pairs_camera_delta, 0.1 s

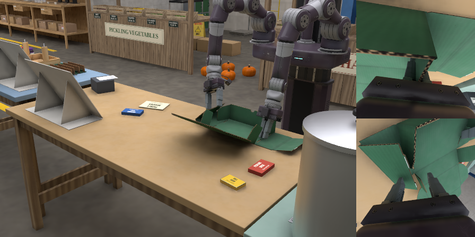R 168 -61 1732, -2 97 -24, 63 -17 -76, 61. L 365 72 1578, -27 96 3, 69 21 -69, 8. Base. Camera 662, 0 -93 -36

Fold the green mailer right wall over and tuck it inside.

R: position x=+21 y=+7 z=-21 rotation rx=+3.7 ry=-1.4 rz=+3.6 grip=-1 | L: position x=+0 y=+4 z=+1 rotation rx=-0.1 ry=+0.0 rz=-0.1 grip=+1 | base forward=+0 left=+0 turn_left=+0.0
